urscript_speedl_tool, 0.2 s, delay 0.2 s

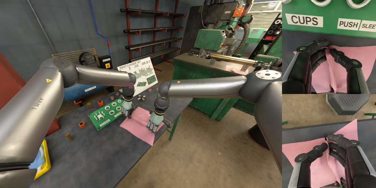R 82 551 340, -13 98 -13, -70 -18 -69, 1, tips 0 -12 143, 23 6 145, 0 6 145, -23 5 145. L -89 554 468, -5 100 -5, 71 7 70, 4, tips 0 11 144, 23 -10 147, 0 -10 147, -23 -11 146. Base. Head 6 37. Camera 560, 0 61 79, 100 0 0

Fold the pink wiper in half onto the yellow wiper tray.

speedl(in_tool([-0.004, -0.011, 0.001, 0.08, -0.01, 0.01]), a=5) # right
rq_move(247) # right
set_thumb([0.000, -0.006, 0.006]) # right
set_index([0.000, 0.000, 0.000]) # right
set_middle([0.000, 0.002, 0.008]) # right
set_ring([0.000, 0.000, 0.000]) # right
speedl(in_tool([0.000, 0.000, 0.000, 0.00, 0.00, 0.00]), a=5) # left
rq_move(243) # left
set_thumb([0.000, 0.000, 0.000]) # left
set_index([0.000, 0.000, 0.000]) # left
set_middle([0.000, 0.000, 0.000]) # left
set_ring([0.000, 0.000, 0.000]) # left
set_base([0.000, 0.000, 0.00])
set_head([0.00, 0.00])
